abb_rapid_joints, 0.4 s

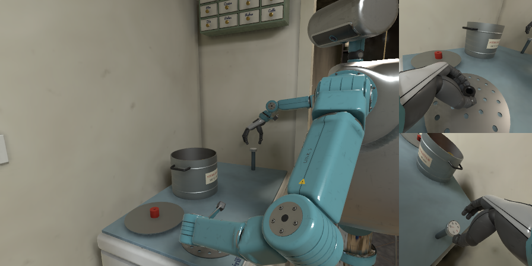R joints 66 70 -71 84 96 -47 -23, 517 -414 178, 0 1 -100, 87 49 0, 54, tips 15 12 124, 24 81 126, 6 81 126. L joints 2 53 -24 91 110 -38 -19, 384 252 38, -15 -71 -69, -98 21 0, 29, tips 15 -24 125, 21 -68 125, 4 -67 126. Torso joints 415. Base. Camera -12 837 504, 57 -80 -19, -81 -58 -4
T_ROB_R: MoveAbsJ [66.1,70.0,-71.3,84.0,95.6,-47.1,-22.5], vmax, fine, tool0;
T_ROB_R: g_MoveTo 54.2;
T_ROB_R: Set_thumb [14.7,12.2,124.5];
T_ROB_R: Set_index [24.3,81.2,125.6];
T_ROB_R: Set_middle [6.4,81.5,125.7];
T_ROB_L: MoveAbsJ [1.7,52.6,-24.1,91.2,110.1,-37.7,-18.9], vmax, fine, tool0;
T_ROB_L: g_MoveTo 28.7;
T_ROB_L: Set_thumb [15.5,-24.0,125.0];
T_ROB_L: Set_index [21.2,-68.0,125.2];
T_ROB_L: Set_middle [3.9,-67.3,125.6];
Set_torso [414.7];
Set_base [0.0,0.0,0.0];

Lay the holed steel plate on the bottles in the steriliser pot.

T_ROB_R: MoveAbsJ [66.1,70.1,-71.3,84.0,95.6,-47.1,-22.6], vmax, fine, tool0;
T_ROB_R: g_MoveTo 54.1;
T_ROB_R: Set_thumb [14.7,12.3,124.5];
T_ROB_R: Set_index [24.3,81.4,125.6];
T_ROB_R: Set_middle [6.4,81.3,125.7];
T_ROB_L: MoveAbsJ [2.4,53.6,-24.7,93.0,109.1,-37.0,-16.2], vmax, fine, tool0;
T_ROB_L: g_MoveTo 10.7;
T_ROB_L: Set_thumb [17.5,-51.2,115.6];
T_ROB_L: Set_index [20.3,-49.5,120.0];
T_ROB_L: Set_middle [4.4,-57.7,121.7];
Set_base [0.1,-0.1,0.0];
